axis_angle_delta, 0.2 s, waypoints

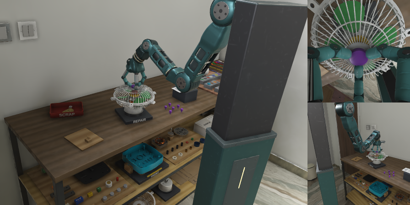R 479 201 992, 1 -1 -100, -65 -76 0, 29, tips 0 -24 136, 20 12 136, -19 11 136. Base. Camera -718 627 1530, 82 -37 -44, -38 -92 7

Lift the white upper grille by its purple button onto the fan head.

position: 0.0 0.0 -0.2; rotation: 0.67 0.57 -0.48 0.8; gripper: 3.1; thumb: 0.0 -0.2 0.0; index: 0.1 0.0 0.0; middle: -0.1 0.1 0.0
base: 0.0 0.0 0.0
